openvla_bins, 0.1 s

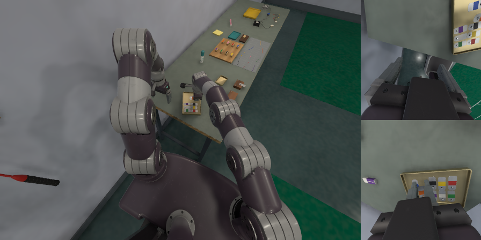R 105 -145 895, 5 25 97, -2 97 -25, 19. L -110 -130 803, 0 51 86, 89 38 -23, 94. Camera 745, 0 -51 -86

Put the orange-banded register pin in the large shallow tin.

130 129 130 128 128 127 41 128 128 128 128 128 128 255
